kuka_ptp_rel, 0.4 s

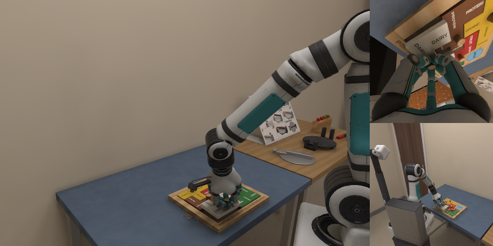R joints -2 0 140 -32 48 130, 383 -85 65, -3 -39 -92, -24 -89 39, 13, tips 0 -14 146, 12 -4 147, 9 12 146, -9 12 146, -12 -4 146. Torso joints 621. Base. Camera 177 674 561, 42 -86 -29, -90 -44 3

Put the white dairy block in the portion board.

PTP_REL {A1 0.49, A2 1.13, A3 0.27, A4 -0.06, A5 -1.69, A6 0.14}
GRIP(0.0)
